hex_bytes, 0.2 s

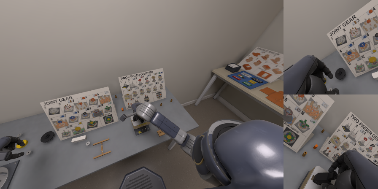R -38 547 338, -2 100 3, -36 -3 93, 15, tips 15 26 124, 15 68 125, 7 44 67, -10 42 59, -22 40 54. L -540 474 119, -9 99 15, 50 17 -85, 14, tips 15 -26 124, 15 -68 125, 7 -43 74, -10 -40 66, -22 -39 59. Base. Head -20 46. Camera 726, 0 72 70, 100 0 0

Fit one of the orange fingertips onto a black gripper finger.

800800800800800800D8480080080080080080080080080080180380C7F880280A800800800800800800D95800800800800800800800800800800800800800800800800800800800800
